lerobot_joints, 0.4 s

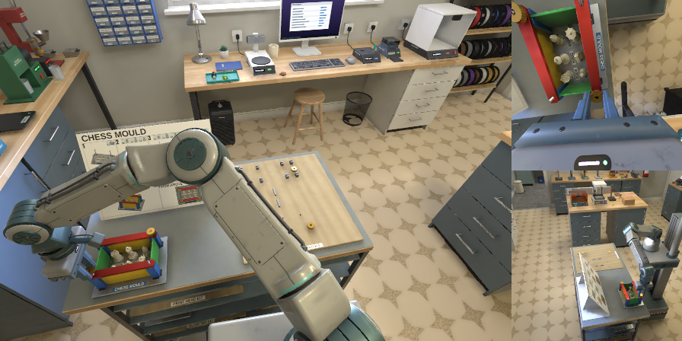R joints -27 64 64 83 -59 70 -171, 339 524 109, 0 0 -100, -100 0 0, 22. Torso joints 593. Base. Camera 3 138 747, 70 -10 -71, -15 -99 0
{"j1.pos": -27.0, "j2.pos": 64.1, "j3.pos": 63.6, "j4.pos": 83.2, "j5.pos": -59.2, "j6.pos": 70.0, "j7.pos": -171.4, "grip.pos": 20, "t1.pos": 593.4, "forward.pos": 0.0, "left.pos": 0.0, "turn_left.pos": 0.0}

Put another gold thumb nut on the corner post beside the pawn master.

{"j1.pos": -26.8, "j2.pos": 65.1, "j3.pos": 64.2, "j4.pos": 83.3, "j5.pos": -60.5, "j6.pos": 70.2, "j7.pos": -170.8, "grip.pos": 0, "t1.pos": 592.8, "forward.pos": 0.0, "left.pos": 0.0, "turn_left.pos": 0.0}
